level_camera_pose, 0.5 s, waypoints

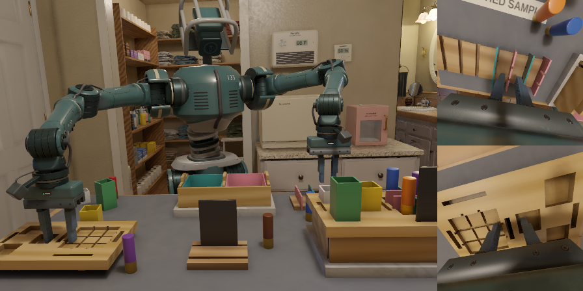R -360 311 655, 0 100 0, -100 0 7, 44. L 301 276 890, 0 100 0, -100 0 7, 22. Base. Camera 365, -1 18 98, 100 4 0
R410578414500600500400500507044 L575569473500600500400500507022 B500500500

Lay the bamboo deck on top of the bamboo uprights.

R410576414502600500400502507000
